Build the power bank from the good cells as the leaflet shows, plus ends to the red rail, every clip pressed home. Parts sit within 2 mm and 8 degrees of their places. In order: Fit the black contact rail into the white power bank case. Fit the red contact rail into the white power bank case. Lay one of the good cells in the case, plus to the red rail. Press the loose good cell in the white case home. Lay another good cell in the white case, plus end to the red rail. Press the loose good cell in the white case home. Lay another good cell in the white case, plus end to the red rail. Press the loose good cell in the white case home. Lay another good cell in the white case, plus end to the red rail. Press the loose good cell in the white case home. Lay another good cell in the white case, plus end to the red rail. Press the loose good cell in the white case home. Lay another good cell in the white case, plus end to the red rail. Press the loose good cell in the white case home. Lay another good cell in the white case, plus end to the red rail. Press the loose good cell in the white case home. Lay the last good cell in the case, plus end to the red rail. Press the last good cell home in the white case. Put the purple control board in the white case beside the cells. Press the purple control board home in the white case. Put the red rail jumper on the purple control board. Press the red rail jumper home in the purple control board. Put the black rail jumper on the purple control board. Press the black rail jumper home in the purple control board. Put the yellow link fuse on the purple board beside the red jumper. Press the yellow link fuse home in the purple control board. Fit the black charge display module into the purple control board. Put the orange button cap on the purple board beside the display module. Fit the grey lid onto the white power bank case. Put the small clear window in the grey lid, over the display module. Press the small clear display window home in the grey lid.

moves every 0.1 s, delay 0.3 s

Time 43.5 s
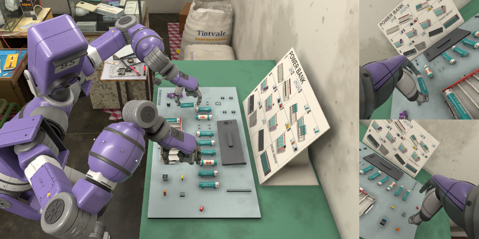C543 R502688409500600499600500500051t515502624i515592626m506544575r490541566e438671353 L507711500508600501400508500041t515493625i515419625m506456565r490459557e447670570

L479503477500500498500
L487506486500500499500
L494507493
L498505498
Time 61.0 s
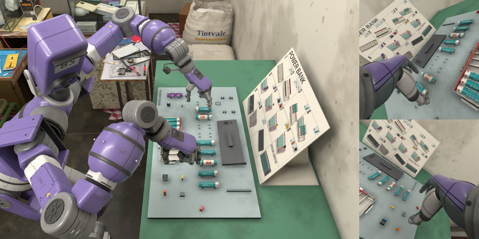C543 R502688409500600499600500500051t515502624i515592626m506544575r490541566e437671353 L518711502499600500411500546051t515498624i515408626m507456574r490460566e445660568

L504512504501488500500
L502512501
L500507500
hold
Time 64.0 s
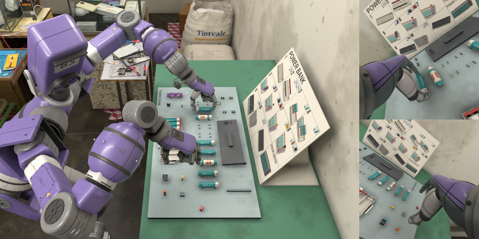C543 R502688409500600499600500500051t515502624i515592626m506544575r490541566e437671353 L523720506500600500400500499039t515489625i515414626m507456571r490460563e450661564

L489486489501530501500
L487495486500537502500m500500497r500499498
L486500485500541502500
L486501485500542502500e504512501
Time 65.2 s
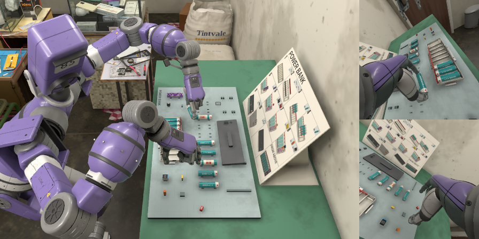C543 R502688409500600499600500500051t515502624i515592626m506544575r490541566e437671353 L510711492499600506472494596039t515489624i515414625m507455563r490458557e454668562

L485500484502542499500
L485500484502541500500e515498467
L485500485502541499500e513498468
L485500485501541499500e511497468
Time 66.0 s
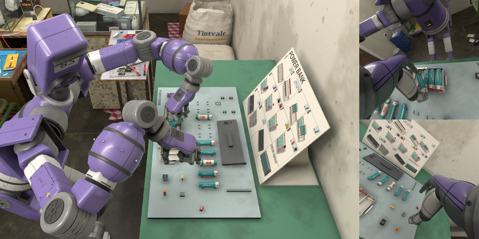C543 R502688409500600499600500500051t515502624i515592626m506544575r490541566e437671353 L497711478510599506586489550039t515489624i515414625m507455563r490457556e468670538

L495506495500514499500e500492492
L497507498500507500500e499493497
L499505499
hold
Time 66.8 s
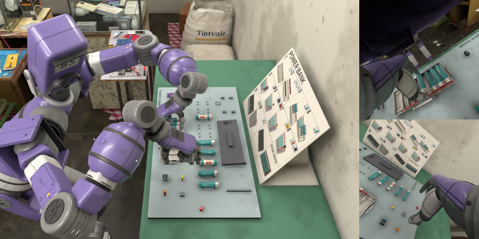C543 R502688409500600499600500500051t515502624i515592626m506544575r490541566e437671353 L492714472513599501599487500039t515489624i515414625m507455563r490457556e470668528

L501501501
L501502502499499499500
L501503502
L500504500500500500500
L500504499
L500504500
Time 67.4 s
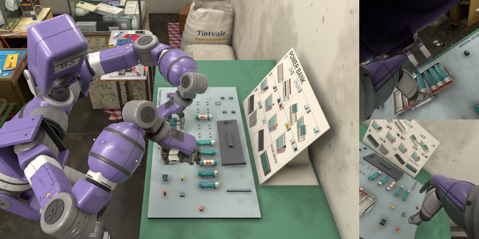C543 R502688409500600499600500500051t515502624i515592626m506544575r490541566e437671353 L492714473514599500599486501039t515489624i515414625m507455563r490457556e470668528

L499502500
L497501500
L498501500500500502500
L500501500500500505500
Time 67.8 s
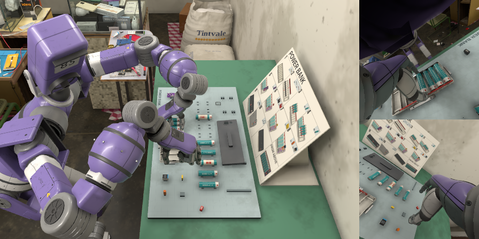C543 R502688409500600499600500500051t515502624i515592626m506544575r490541566e437671353 L492716473514599500599486501039t515489624i515414625m507455563r490457556e470669529

L501502500500500507500
L501503500500500508500
L502503500500500507500
L501502500500500505500t500489500i501510500
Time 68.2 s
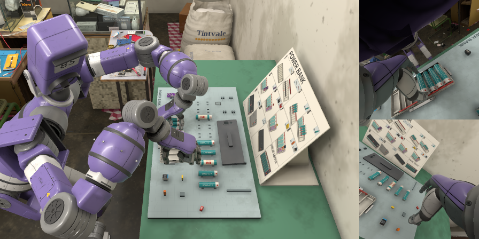C543 R502688409500600499600500500051t515502624i515592626m506544575r490541566e437671353 L491716473512599500599488501039t515489624i515414625m507455563r490457556e470670528

L501501500t500496500i500504500
L501500500t500501500i500499500
L501500500i500499500
Lt500502500i500498500
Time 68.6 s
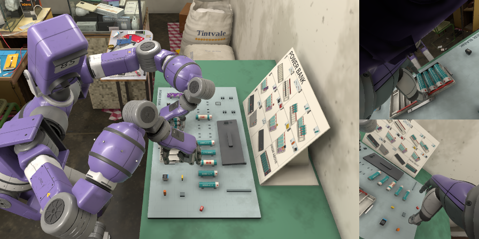C543 R502688409500600499600500500051t515502624i515592626m506544575r490541566e437671353 L491718473500600500600500501040t515489624i515415625m507455563r490457556e471673525

L499496500t500502500i500498500
L498493500t500498500i500502500m500502512r500503510
L498492500t500491500i500509500m500502510r500502509
L499494500t501485499i501514500m500500504r500501504
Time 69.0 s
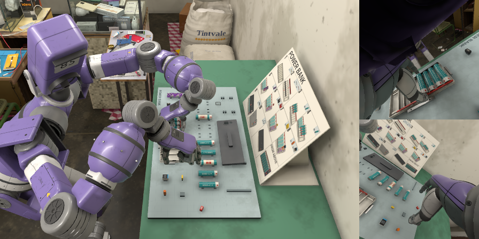C543 R502688409500600499600500500051t515502624i515592626m506544575r490541566e437671353 L492718473500600500600500501043t515491624i515412625m507455563r490457556e472673525

L500497500t500498500i500502500m499499503r500500503
Lt500498500i499502500
Lt500499501i499505500m500500503
L500500500t500497500i500505500
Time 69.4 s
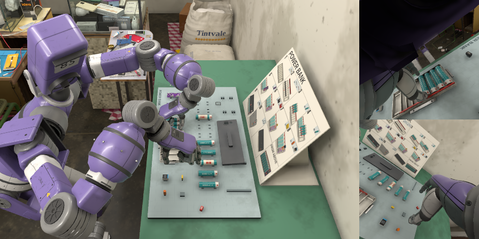C543 R502688409500600499600500500051t515502624i515592626m506544575r490541566e437671353 L491715473500600500600500501030t515484624i516420626m507457572r490459564e471672525

Lt500499500i500502500
Lt500493499i500507499m500500499r500500499
Lt500499500i500502500m499500500r499500500
Lt500495499i500506499m500500499r500500499
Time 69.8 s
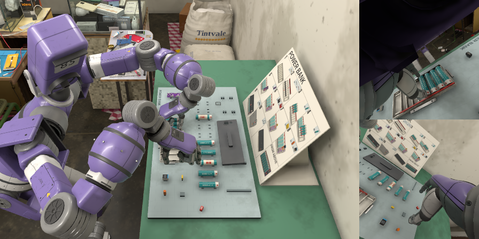C543 R502688409500600499600500500051t515502624i515592626m506544575r490541566e437671353 L491715473500600500600500501026t515482625i515424626m506456574r490460566e471672525

L500502500t500502500i500498500m500500501r500500501
L500505500
L500506500e501501501
L500507500e501500501
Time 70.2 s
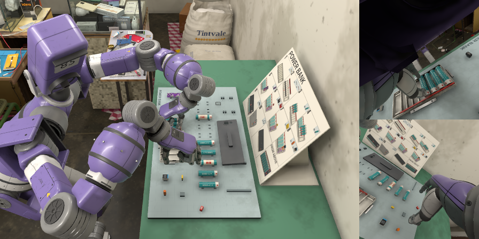C543 R502688409500600499600500500051t515502624i515592626m506544575r490541566e437671353 L491715473500600500600500501020t515478624i515429625m506456574r490460566e471672525

L501508500t500502501
L501508500i500498501
Lt500503501
Li499497501
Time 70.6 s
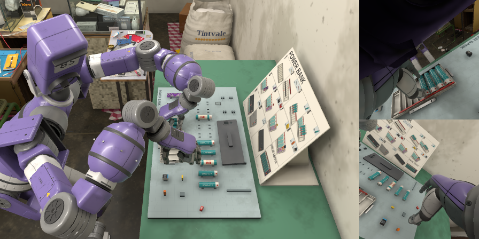C543 R502688409500600499600500500051t515502624i515592626m506544575r490541566e437671353 L491716473500600500600500501021t515478624i515428625m506456574r490460567e471672525

Lt499504500
hold
Li499496500
Lt500504500
R501501501 L500504499
R505504504 L500497499i499495501
R511509508 L501488500t500503501
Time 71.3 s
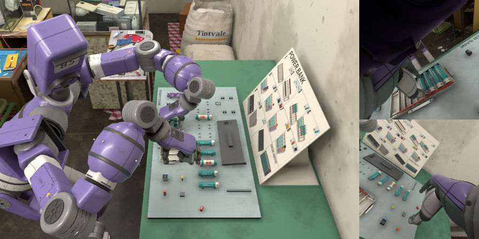C543 R502688409500600499600500500051t515502624i515592626m506544575r490541566e437671353 L491717473500600500600500501022t515479624i515428625m506456574r490460567e471673525

R518516513 L501474502500497499500t500500501i500499500
R524521519 L500467506500491500500t500498500i500503499e495482508
R530526524 L501474515500479500500t500497500e493484523
R532528525 L503488522500467500500i500502500e489494541
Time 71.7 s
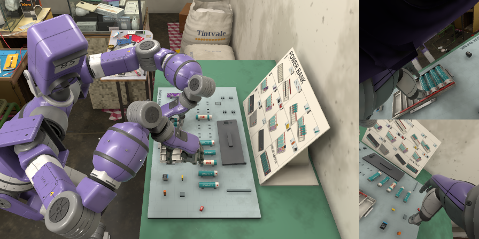C543 R505691412499600499600501500051t515502624i515592626m506544575r490541566e439671354 L491714473500600500600500502028t515483625i514424626m506456574r490460567e471672525

R530531524 L504496527499460500500e485498551
R525530520 L503497527499460500500
R515530512 L502498527499460500500
R507526505 L502497526499460500500
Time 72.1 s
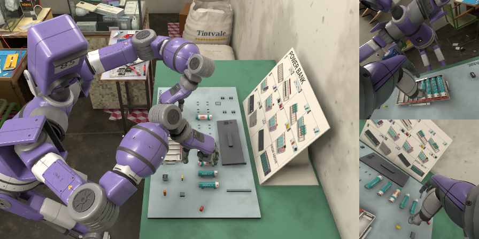C543 R516701420499600499600501500051t515502624i515592626m506544575r490541566e449674362 L492705478501600500595499531024t515480625i515426625m506456574r490460567e468666535

R502521501 L502497527500459501500e469497545
R500514500 L503497527500459501500e467497541
R500507500 L503498527499459500500e465498538
L503498527499460500500
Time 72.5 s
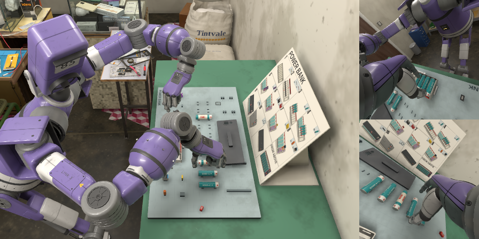C543 R523714426499600499600501500051t515502624i515592626m506544575r490541566e454679367 L493703491501600500554500584023t515480625i515427626m506456574r490460567e458667556

L502498526500460500500
L502498526500460500500
L503497526500460500500
L503497526500460500500
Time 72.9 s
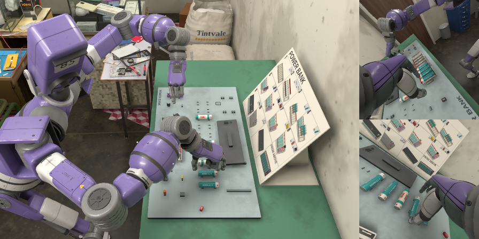C543 R523717426500600499600500500051t515502624i515592626m506544575r490541566e454681366 L494702503500600500495500600023t515480625i515427626m506456574r490460567e443666573

L503498526500459500500e476510515
L502498525499461500500e481510511
L502498525499463500500e486511508
L502497522500467500500
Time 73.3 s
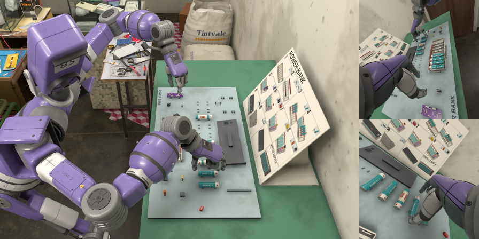C543 R523717426500600499600500500051t515502624i515592626m506544575r490541566e454681366 L495701515501600500439500579023t515480625i515427626m506456574r490460567e429667582

L502498518500472501500
L502499513500478501500
L501500510501484500500
L501500506501491500500
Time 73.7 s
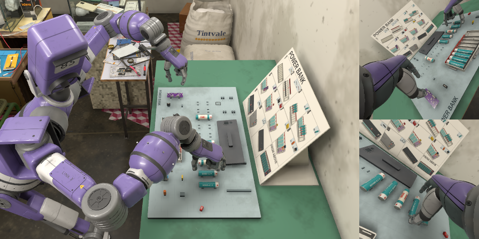C543 R523717426500600499600500500051t515502624i515592626m506544575r490541566e454681366 L496701524501600499409501542023t515480625i515427626m506456574r490460567e422672586

L501499503500496500500
hold
L500500500
hold
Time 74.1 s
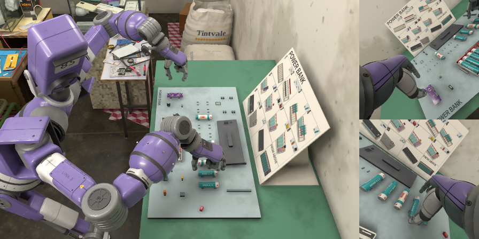C543 R523717426500600499600500500051t515502624i515592626m506544575r490541566e454681366 L496700529500600500402500518023t515480625i515427626m506456574r490460567e422671586

hold
hold
L499501499
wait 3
R499504498501499500500
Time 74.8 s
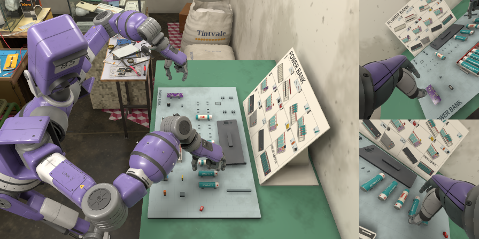C543 R523717426500600499600500500051t515502624i515592626m506544575r490541566e454681366 L496700529500600500402501517023t515480625i515427626m506456574r490460567e422671586

R498507496
R498508497
R499507499t500504500i500499499
R500504500t500506500i500497499
R501502500t500506500i500496500
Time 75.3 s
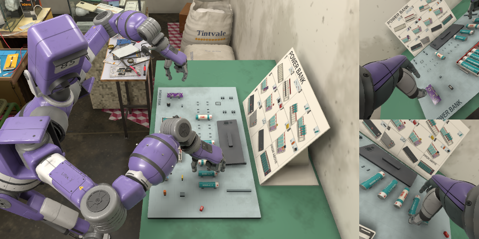C543 R523718425500600500600500500051t515502624i515592626m506544575r490541566e453682365 L496700529500600500402500517023t515480625i515427626m506456574r490460567e422671586

R500501500t500505500i500494500
R500501500t500505500i500494500
Rt500505500i500495500
Rt500503500
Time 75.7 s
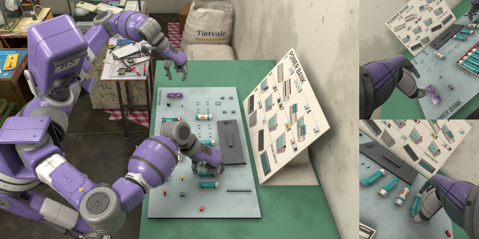C543 R523720425500600500600500501045t515507624i515589625m506544575r490541566e453683365 L496700529500600500402500517023t515480625i515427626m506456574r490460567e422671586

Rt500509500i500491500m500500497r500500498
Rt501514499i501486499r500500497
Rt501515499i501486499m500500497r500500497
Rt501516499i501485499m500500497r500500497
R500499500m500500497r500500497
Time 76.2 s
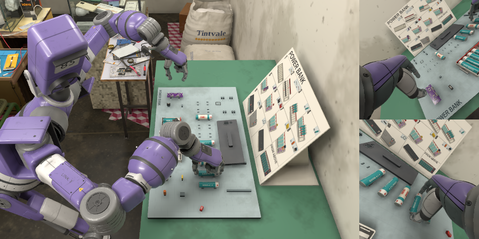C543 R523721425500600500600500501040t515509624i515585625m506544574r490541566e453683365 L496700529500600500402501517023t515480625i515427626m506456574r490460567e422671586

R500492500i501485499m500500497r500500497
R498483502m500500497r500501497
R490478512500500498500
R481479525500500497500m500500497r500501497
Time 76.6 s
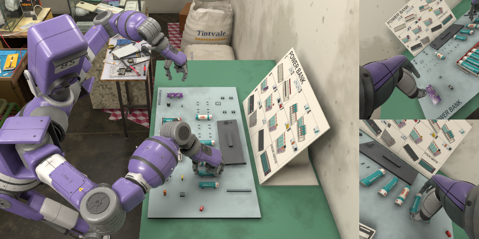C543 R523720425499600500600501501039t515510624i515584625m506544569r490541561e453683365 L496700529500600500402500517023t515480625i515427626m506456574r490460567e422671586

R474487536500500497500
R470496541500500497500m500500497r500501498e512491516
R467499544500500496500
R467500544500499496500
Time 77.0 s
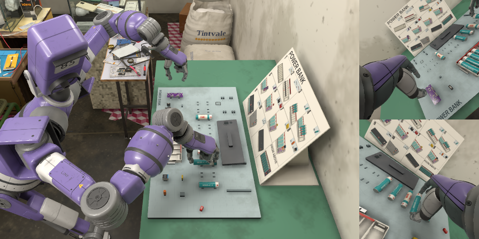C543 R517712432503600500600497500039t515510624i515584625m506544566r490542557e454679366 L496700528500600500402500517023t515480625i515427626m506456574r490460567e422671586

R467501544500499496500m500501499
R468501542500500496500
R474501535500500497500
R480503527500499498500
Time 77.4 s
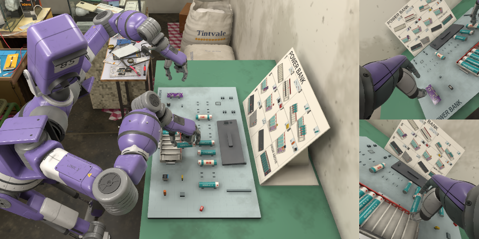C543 R503711451509600500600491501039t515510624i515584625m506544563r490543556e460676375 L496700528500600500402500517023t515480625i515427626m506456574r490460567e422671586

R488506517
R494508508
R498506502500500500500
R499502501
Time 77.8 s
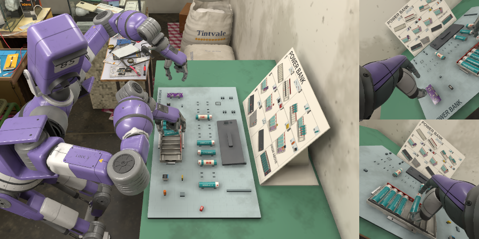C543 R492712465514599501599486502040t515510624i515584625m506545563r490543556e467675388 L496700529500600500402500517023t515480625i515427626m506456574r490460567e422671586

hold
hold
hold
R501503500501501500500
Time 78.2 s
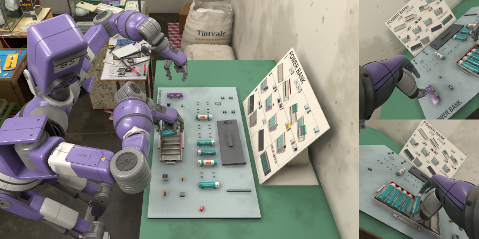C543 R491714467514599500599486502040t515510624i515584625m506545563r490543556e468676391 L496700528500600500402500517023t515480625i515427626m506456574r490460567e422671586

R500505501501502501500
R500505501
R500504501
R499503500
R498501500
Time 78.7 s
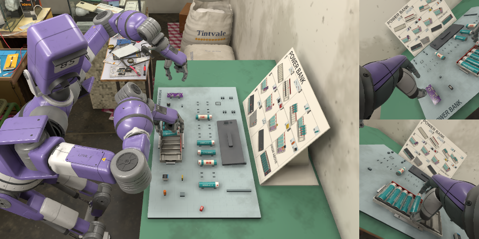C543 R491715467514599501599486500040t515510624i515584625m506545563r490543556e468677391 L496700528500600500402501517023t515480625i515427626m506456574r490460567e421671586

R498500500500500502500
R499501500500500505500
R501502500500500507500
R502503500500500508500
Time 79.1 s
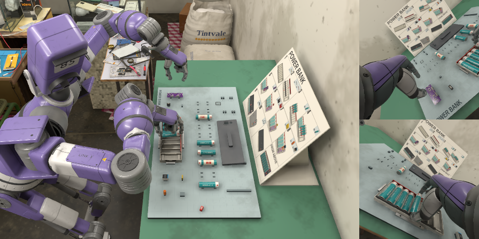C543 R491717467513599501599487500040t515510624i515584625m506545563r490543556e468677391 L496700529500600500402500517023t515480625i515427626m506456574r490460567e421671586

R501502499500500507500
R501502500500500505500t500511499i500488499
R501501500t500504500i500496500
R501500500t500499500i500501500
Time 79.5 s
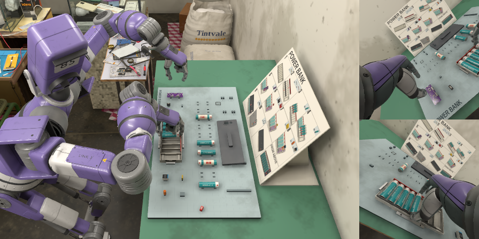C543 R491718467502600501600498500040t515510624i515585625m506545563r490543556e468678391 L496700529500600500402500517023t515480625i515427626m506456574r490460567e421671586

Rt500499500i501501500
R501500500t500498500i500502500
R501496500t500498500i500502500
R501492500500499500500t500502500i500497500m500499512r500497510
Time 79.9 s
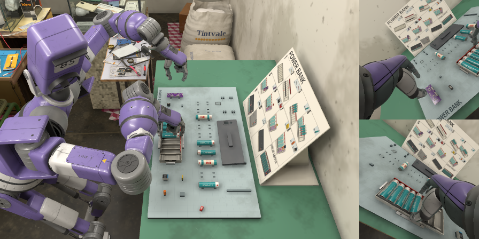C543 R491718467499600501600501500041t515509624i515586625m506545563r490543556e468678391 L496700529500600500402501517023t515480625i515427626m506456574r490460567e421671586

R501492500t500509500i500490500m500499510r500498508
R501494500t501514499i501485499m500500504r500499503
Rt500501500i500497500m500500503r500500503
R500499500t500502500i500497500
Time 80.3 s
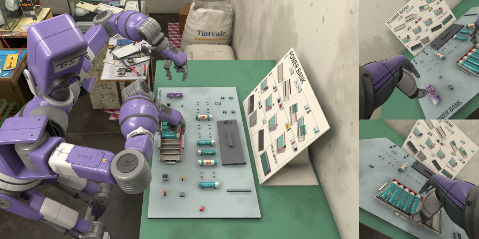C543 R491716467499600501600501501041t515508625i515586625m506543569r490540561e468677391 L496700529500600500402501517023t515480625i515427626m506456574r490460567e421671586

Rt499501500i499498500
hold
Rt500501500i500501500
Rt500505500i500495500m500500499r500500499
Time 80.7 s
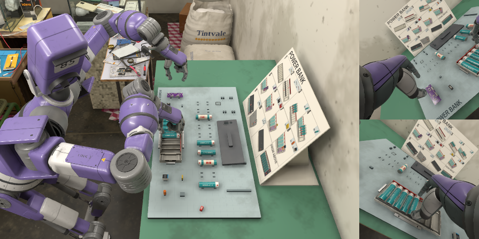C543 R492715467499600501600501501029t515516624i516577625m506543574r490540566e468676391 L496700529500600500402500517023t515480625i515427626m506456574r490460567e421671586

Rt500502500i500499500m500501500r500500499
Rt500503500i500497500m500500499
R500502500t500500501i500501500m500500501r500500501
R500505500t500500501r500500501
R500507500t500499500
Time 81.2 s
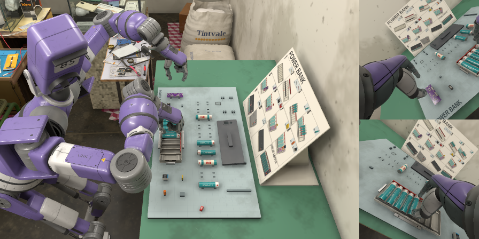C543 R492715467499600501600501501023t515520624i515573625m506543574r490540566e468676391 L496700529500600500402500517023t515480625i515427626m506456574r490460567e421671586

R500507500t500500499
R500508500499500500500i500500501
R500508499
hold
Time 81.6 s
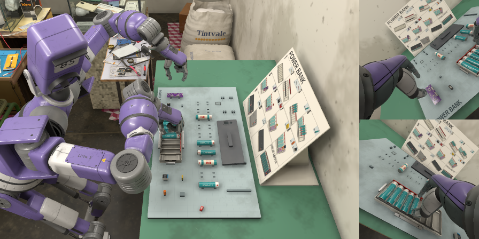C543 R492716467500600501600500501023t515520625i515573625m506543574r490540566e468677391 L496700529500600500402501517023t515480625i515427626m506456574r490460567e421671586

hold
Ri499501500
hold
hold
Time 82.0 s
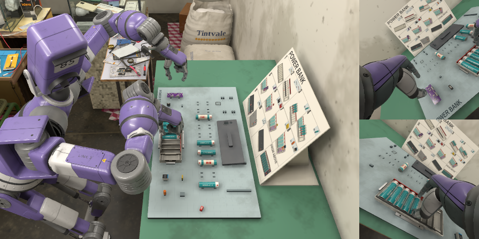C543 R492717467500600501600500501023t515520624i515573626m506543574r490540566e468678391 L496700529500600500402501517023t515480625i515427626m506456574r490460567e421671586

R500498499
R503491499t500497500i499504500
R514485497t500491501i500510500
R526484494t500486501i500514500
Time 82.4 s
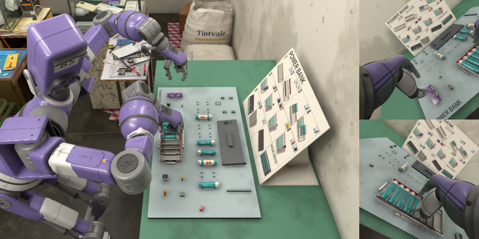C543 R492717467500600501600500501023t515520624i515573625m506544575r490540566e468678391 L496700529500600500402501517023t515480625i515427626m506456574r490460567e421671586

R537489491t500485500i500514500
R544496489 L500500500
R546500488
R542502489
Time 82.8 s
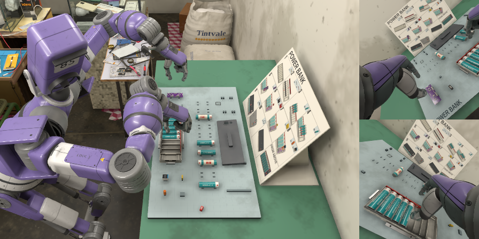C543 R499711465499600500600501501040t515509625i515585626m506544575r490540566e468675390 L496700529500600500402501517023t515480625i515427626m506456574r490460567e421671586

R532507492500501499500
R523511495
R513512497
R504510499
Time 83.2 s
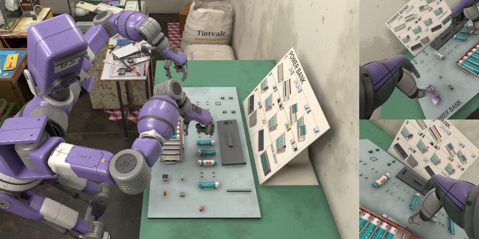C543 R518712461499600500600501500050t515502624i515591626m506544575r490540566e468676390 L496700529500600500402501517023t515480625i515427626m506456574r490460567e421671586

R500506500
hold
hold
hold
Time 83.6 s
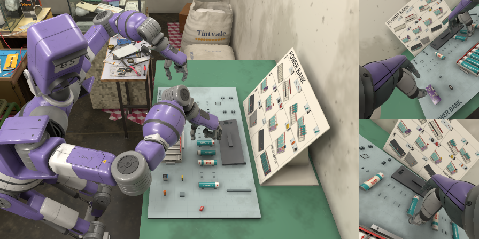C543 R523716460499600500600501500051t515502624i515591626m506544575r490540566e468679391 L496700529500600500402501517023t515480625i515427626m506456574r490460567e421671586

hold
R500505500
R500509500
R500509500
R500507500t500503500i501498500
R500504500t500506500i501496500
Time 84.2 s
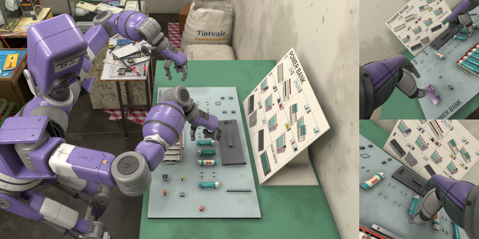C543 R523717460500600500600500500051t515502624i515591626m506544575r490540566e468679391 L496700529500600500402501517023t515480625i515427626m506456574r490460567e421671586

R500503500i500496500
Rt500505500i500496500
Rt500505500i500496500
Ri500496500
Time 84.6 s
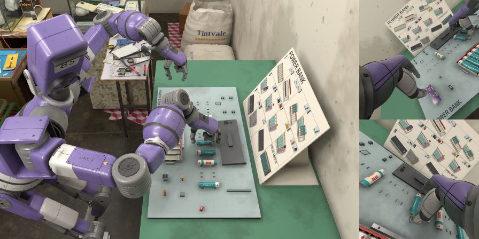C543 R523720460500600500600500500049t515503624i515590626m506544575r490540566e468681390 L496700529500600500402500517023t515480625i515427626m506456574r490460567e421671586

Rt500501500i500498500
Rt500507500i500493500m500500498r500500498
Rt501512499i501487499m500500497r500500497
Rt501515499i501486499m500500497r500500497
Rt501516499i501485499m500500497r500500497
R500498500i501485499m500500497r500500497
